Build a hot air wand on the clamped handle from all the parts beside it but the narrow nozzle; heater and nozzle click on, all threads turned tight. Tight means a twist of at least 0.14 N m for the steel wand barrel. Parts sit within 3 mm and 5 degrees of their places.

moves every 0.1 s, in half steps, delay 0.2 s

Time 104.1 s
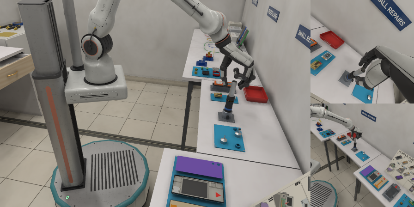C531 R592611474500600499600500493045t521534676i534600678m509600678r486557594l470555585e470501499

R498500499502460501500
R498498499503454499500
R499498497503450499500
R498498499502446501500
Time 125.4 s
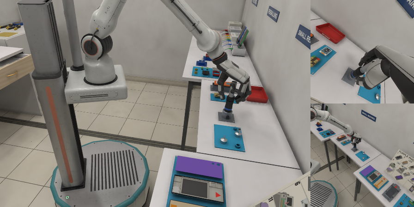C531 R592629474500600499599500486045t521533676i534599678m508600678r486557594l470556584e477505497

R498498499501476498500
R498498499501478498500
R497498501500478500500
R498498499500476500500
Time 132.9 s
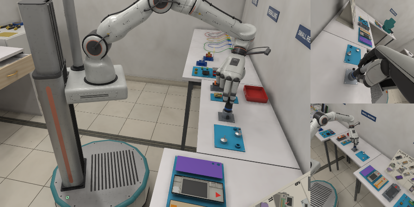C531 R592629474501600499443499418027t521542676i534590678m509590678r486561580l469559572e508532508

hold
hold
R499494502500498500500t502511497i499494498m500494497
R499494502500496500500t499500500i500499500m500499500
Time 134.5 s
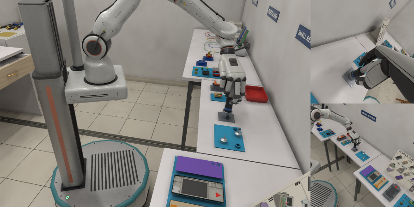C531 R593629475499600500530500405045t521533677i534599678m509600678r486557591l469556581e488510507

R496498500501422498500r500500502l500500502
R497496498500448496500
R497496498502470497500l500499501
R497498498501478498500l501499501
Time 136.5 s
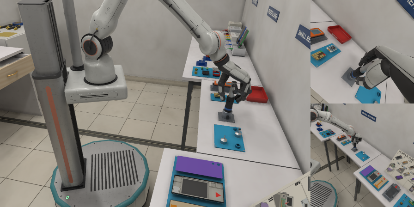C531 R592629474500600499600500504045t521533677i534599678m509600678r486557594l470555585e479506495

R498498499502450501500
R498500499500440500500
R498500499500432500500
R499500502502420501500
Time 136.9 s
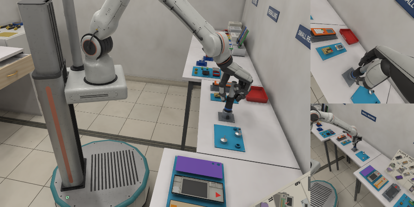C531 R592629474500600499594501534045t521533677i534599678m509600678r486557594l470555585e483509490

R498500499503412502500
R498500499502408504500
R497502498501412503500
R496502500501422503500
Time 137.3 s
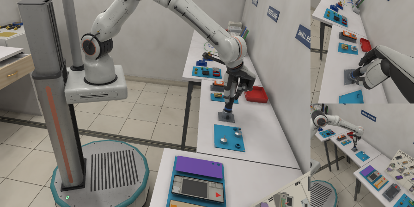C531 R593629474501600499556500583045t521533677i534599678m509600678r486557594l470555585e494522482

R496500500500434504500
R497500501500450504500
R499504502500468504500
R497504501500482504500
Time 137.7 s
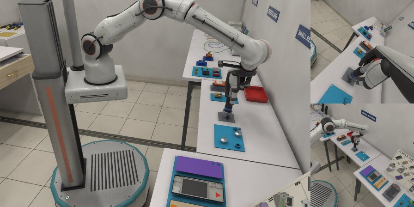C531 R593629474502600500503500600045t521533677i534599678m509600678r486557594l470555585e505537480

hold
R497498501
hold
Rt500502500i500497500m500498500
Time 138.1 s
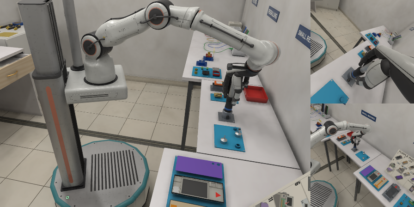C531 R593629474500600500491500600045t521533677i534599678m509600678r486557594l470555585e507541479

Rt500505500i500494500m500496500
Ri500494500m500496500
Rt500504500i500494500m500496500
Rt500504500i500494500m500496500
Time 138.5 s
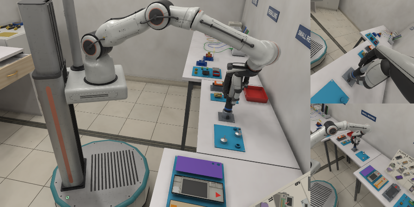C531 R593629474500600500492500600037t521537677i534594678m509596678r486557594l470555585e508541479

Rt500504500i500497499m500496500
Rt500504500i500499499m500496500
Rt500499500m500495500
Rt500506498i499495499m500498499r500500499
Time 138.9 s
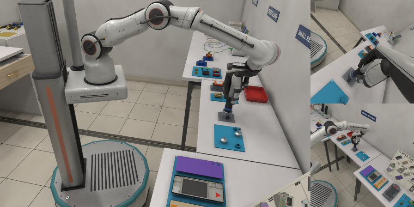C531 R593629474500600500492500600030t521540677i534592678m509592678r486557594l470555585e508541479

Rt502522494i498488497m499492496r500500496l500501497
Rt503531490i498484495m499488494l501500496
R497498501501510498500r500500496l501501496
R497496501501524498500t503529490i497483495m500487495r500500496l501501496
R496496502500542500500t504531490i497482495m500486495r500500496
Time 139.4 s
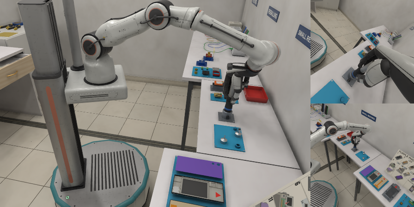C531 R593629474500600500495500600026t521543676i534590678m508590677r486557590l470556581e507540479

R497496501498556499500t505535488i496480494m500484494r500501496l500501497
R497496501499572497500t506539485i496479493m499482493r500501496l500501497
R497496501499584497500r500501496l500501497
R497496501499590497500i496478492r499501496l500501497
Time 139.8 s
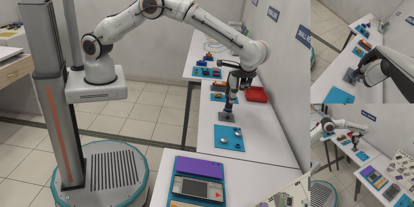C531 R593629474499600500535500594026t521543676i534590678m509589677r486558585l470558576e499527481

R496496502499592497500l500501497
R496496502498586496500m500484493r499502498
R496494502498572496500
R497494501498560496500
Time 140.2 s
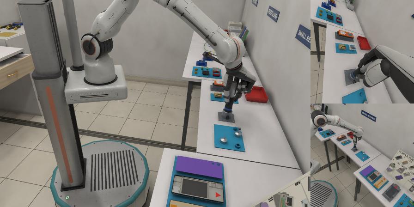C531 R592630474498600501586501551025t521543676i534590678m508589677r486559581l469559573e486512487

R497496501498554496500r500502499
R497494501497550498500
R499494502497536498500
R499494502498524499500
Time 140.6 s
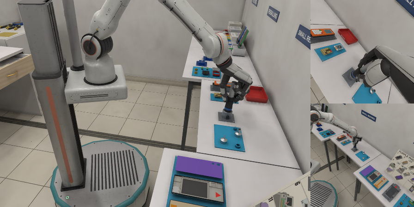C531 R592630474499600501599500510025t522543676i534590678m508589677r486561580l469559572e480507493

R499494502498522499500
R499494502497522501500
R499494502498520499500
R499494502498520499500
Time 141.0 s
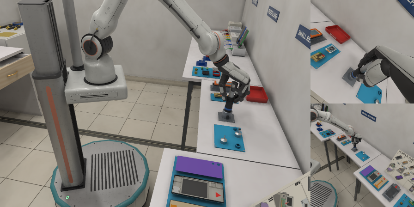C531 R592630474499600500600501492025t521543676i534590678m508589677r486561580l469559572e478505496

R499494502500520500500
R499494502500522500500
R499494502498522499500
R498494503498522499500
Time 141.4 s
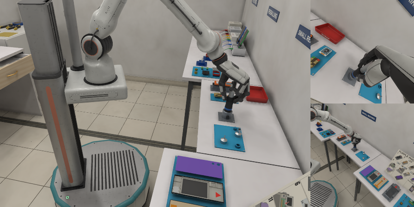C531 R592630474500600501597501476025t521543676i534590678m508589677r486561580l469559572e478505498

R500494504500522500500
R501494503500524500500
R499494502499524502500
R501494503497524501500
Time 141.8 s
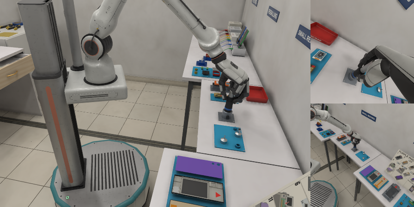C531 R592630474500600501591500459025t520543676i534590678m508590677r486561580l469559572e478504500

R501494503498524499500
R498494503500524500500
R501494503499526502500
R501494503499528502500
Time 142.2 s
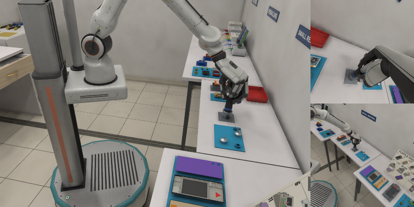C531 R592630474500600501582500443025t520543676i534590678m508590677r486561580l469559572e479505502

R500494504500550500500
R501494503500578500500
R501494503497584501500
R500494504497574501500
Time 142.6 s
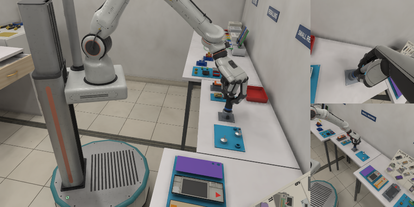C531 R592630474501600501554501416025t520543676i534590678m508590677r486561580l469559572e484508506

R501494503499560502500
R499494502501546503500
R499494502501538503500
R499496502501538503500
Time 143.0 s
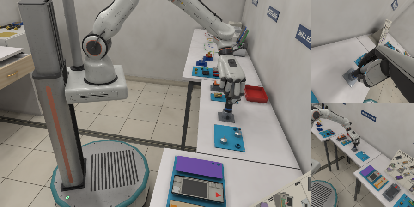C531 R592630474501600500510500400025t519544676i534590678m508591678r486561580l469559572e493515509

R497494501501538503500t509538485m500481492l500501500
R496494502500534500500
R496496502500532500500
R496496502502532501500t511538485m499480491
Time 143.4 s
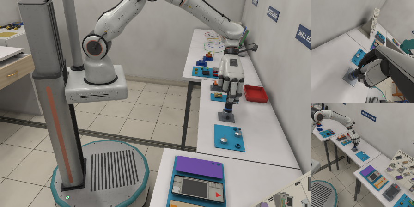C531 R593630474501600500483500402025t518544676i534589678m509591678r486561580l469560572e499521509

R496496502502532501500
R496496502502530501500
R494496501502526501500
R494496501502524501500
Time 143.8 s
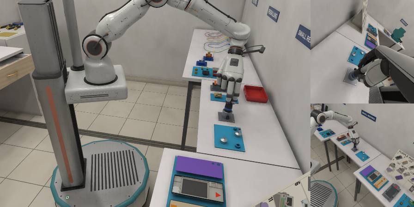C531 R593630474501600500461500408025t518544676i534589678m510592678r486561580l469560572e504527509

R493496503502522501500t513538485m498478490
R493496503502520501500
R493496503502516501500t516538485
R496496502
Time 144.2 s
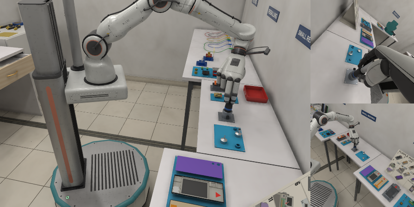C531 R593629474500600500448500415025t516544676i534589678m509592678r486561580l469560572e508531508

hold
hold
R496496502500500500500t512528491i497484495m499486494
Rt504508499i499495499m500496499
R496496502502500501500t500499500i500501500m500501500
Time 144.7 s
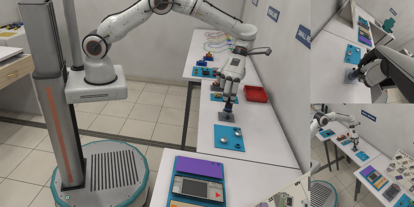C531 R593629474500600500446500416025t516544676i535589678m509591677r486561580l469560572e508532508

R496496502502498501500t500499500i499501500m500501500
R496498502500490500500t500499499i499502499m500501499
R497496501500482500500t500498499m500502499
R497488501500474500500t501493500i499506500m500506500r500499502l500499502
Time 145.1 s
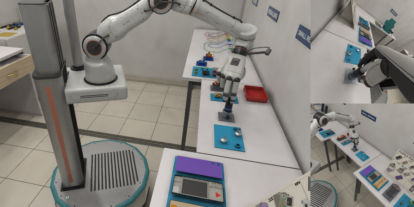C531 R593629475500600500448500415029t516542676i535592679m509593678r486561580l469560572e507530508

R497476501500466500500t503489501i499511500m500512500r500497505l501497504
R496456500500464500500t504491501m500509501r500495506l501497508
R496440500500464500500i500504500m500503501r500498508l501499504
R497428501500462500500t502499500m500498500l500500502
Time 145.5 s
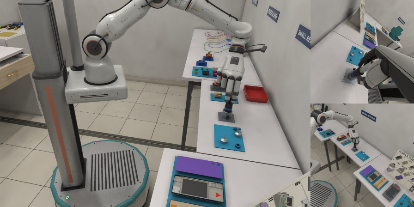C531 R592626475500600500468500405047t518533676i534601678m509602677r486559583l469557575e501522509

R497424501500462500500r500501505l500500502
R497426501498464499500r500500503
R498434499498464499500r500500503l501500502
R498452499500466500500l501500502
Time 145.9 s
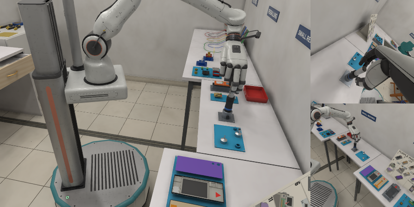C531 R592611475500600500497500400050t521531676i534602678m509602678r486558591l469557580e489511509

R498468499500470500500r500500502l501500502
R497484501500484500500l500500502
Rl500499502
hold
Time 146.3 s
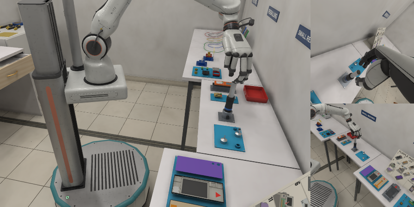C531 R592601475499600500521500402050t521531676i534602678m509602678r486557594l470557583e482506509

Rl501499501
hold
Rt501495502i499507502m500494497
Rt501481503i496522503m499476482
Rt501468501i492535500m499466459
Rt501466498i491532497m500469439
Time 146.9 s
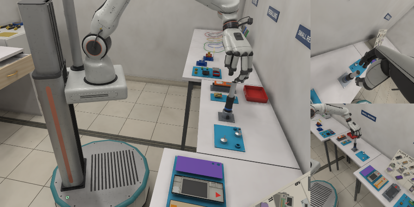C531 R592601475499600500521500402054t521527677i533607680m509597675r486557594l470555585e482506509

Rt500472496i492522495m502485456
Rm501496478
Rm500499492
Rt500499500m500501494
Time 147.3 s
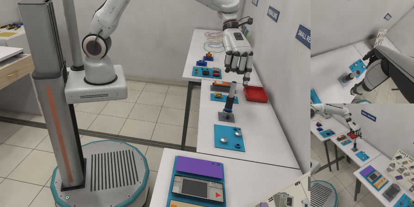C531 R592601475499600500521500402095t522487676i523646677m509561613r486557594l470555585e482506509

Ri500501500m500501496
hold
hold
R498488496500492500500t500504501i500497501
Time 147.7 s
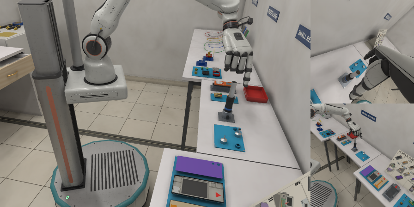C531 R592601475499600500521500402100t522484675i522649676m509562606r486557594l470555585e482506509

R500482488500484500500t500510501i500492502
R503482469501478498500t500515501i500489501
R506494449501472498500i500489501
R507514429498470499500i500488500
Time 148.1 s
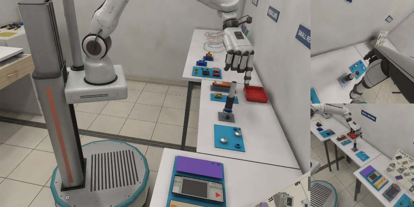C531 R593599473499600500529500404091t521490676i522642678m509562606r486557594l470555585e479505507

R509534418498468499500i500487500
R506550419501468498500t499502498i499489500
R503564421499470497500t500508500i500488500
R501576432499470497500t500512500i500488500
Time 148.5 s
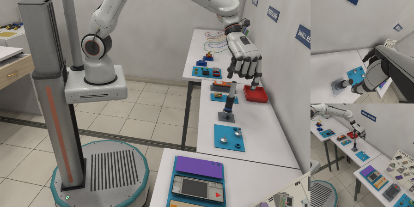C531 R595604457499600500551501414072t522501677i522626678m509562606r486557594l470555585e479505500

R499582442499470497500t500512500i500489500
R497588453499470497500t500511500i500488500
R498588466500470496500t500510500i500488500
R498576480500470496500t500510500i500488500
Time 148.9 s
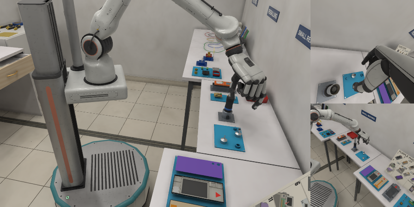C531 R596622443498600500570501428051t521514677i521611678m509562606r486557594l470555585e484510492

R498562489499470497500t500510500i500495500
R497542493499476497500t500510500i500495500
R496528495499484497500t500511500
R498510499499492497500t500503499i500493499m500500499r500500499
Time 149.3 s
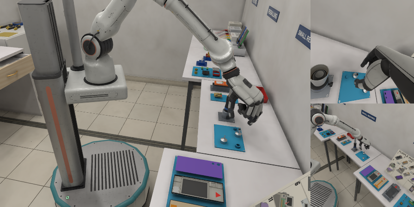C531 R596638439499600500584501446033t521527677i522600678m509562606r486557594l470555585e488514486

Rt501515496i502481495m500500496r500500496l500501497
Rt500503500i499500500m500500501r500499500l500501500
R497498501t500510499i500494499m500500499r500500499l500500499
Rt499496502i498510502m500500502r500500502l500499502
